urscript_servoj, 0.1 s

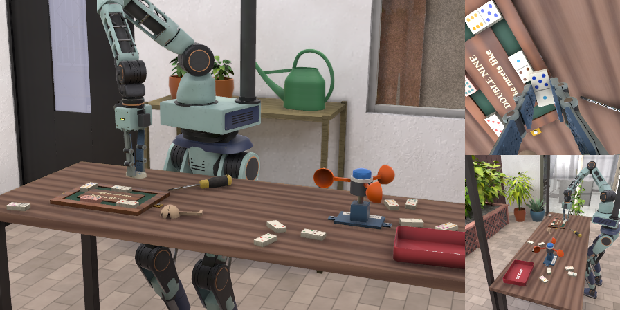R joints 38 47 60 126 -62 46 -28, 402 76 81, -1 0 -100, -100 -5 1, 27. Torso joints 387. Base. Camera 1741 1423 590, -78 -58 -24, -60 80 0
servoj([0.6674, 0.8257, 1.0471, 2.2047, -1.0860, 0.8003, -0.4910])
rq_move(206)
set_torso([0.387])
set_base([0.000, 0.000, 0.0000])

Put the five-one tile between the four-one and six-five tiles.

servoj([0.7755, 0.8716, 1.0518, 2.1473, -1.0991, 0.8408, -0.7375])
rq_move(255)
